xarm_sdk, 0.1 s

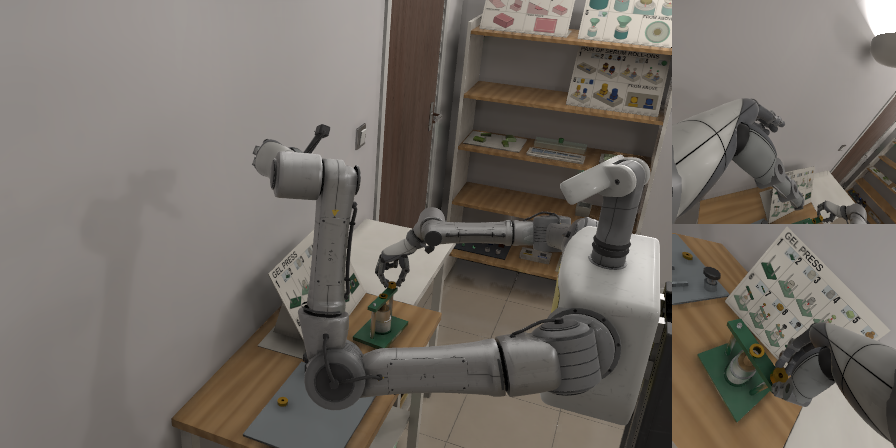R 629 -520 155, -2 -1 -100, 96 30 -2, 20, tips 16 32 134, 26 69 135, 7 67 134, -11 44 63. L 651 108 768, -4 -89 -45, -98 13 -15, 104, tips 9 10 133, 25 -112 135, 7 -113 135, -11 -113 131. Base. Camera 101 1242 1252, 34 -83 -44, -92 -39 3
right.set_servo_cartesian([629.1, -519.7, 155.3, -179.0, 0.0, 107.2])
right.set_gripper_position(164)
right.move_thumb(15.5, 32.1, 134.1)
right.move_index(25.8, 69.1, 135.1)
right.move_middle(6.5, 67.4, 134.5)
right.move_ring(-10.7, 44.3, 63.0)
left.set_servo_cartesian([651.2, 108.1, 767.5, -161.0, -61.5, -114.3])
left.set_gripper_position(850)
left.move_thumb(8.8, 9.9, 133.1)
left.move_index(24.9, -112.5, 134.8)
left.move_middle(6.5, -112.6, 135.3)
left.move_ring(-11.4, -113.3, 131.3)
base.move(0.0, 0.0, 0.0)

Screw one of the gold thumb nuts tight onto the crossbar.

right.set_servo_cartesian([628.2, -517.4, 154.9, -179.6, 0.2, 79.7])
right.set_gripper_position(44)
right.move_thumb(15.5, 38.1, 132.1)
right.move_index(24.8, 66.1, 134.1)
right.move_middle(6.5, 66.4, 133.5)
right.move_ring(-10.7, 44.7, 60.9)
left.set_servo_cartesian([651.1, 108.4, 767.5, -160.9, -61.6, -114.3])
base.move(0.0, -0.1, 0.0)
